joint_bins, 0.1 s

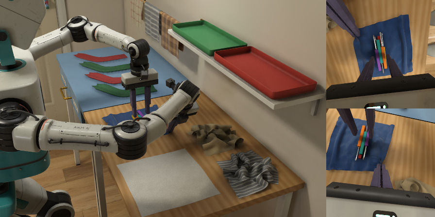R joints 86 30 -84 68 -68 73 -58, 575 -75 798, -1 53 -85, 100 3 1, 3. L joints 106 12 -101 77 -73 86 -26, 499 25 832, 0 0 -100, -100 -2 0, 42. Torso joints 198. Base. Camera 96 -1138 1554, 34 80 -50, 92 -39 0

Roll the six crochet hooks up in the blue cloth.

128 128 128 128 128 128 128 8 128 129 128 123 127 130 121 78 128 128 128 128
